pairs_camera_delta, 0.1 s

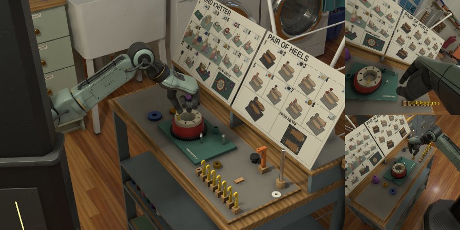R 39 -20 1806, 6 79 60, 99 -13 7, 1, tips 20 42 148, 21 71 150, 8 52 89, -14 48 79. Base. Camera 1202, -5 -83 -56

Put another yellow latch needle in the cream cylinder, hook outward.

position x=+6 y=+11 z=-15 rotation rx=-2.7 ry=-10.7 rz=-8.0 grip=+1 thumb thumb_x=+0 thumb_y=+0 thumb_z=+0 index index_x=+0 index_y=+0 index_z=+0 middle middle_x=+0 middle_y=-1 middle_z=-1 ring ring_x=+0 ring_y=+0 ring_z=+0 | base forward=+0 left=+0 turn_left=+0.0
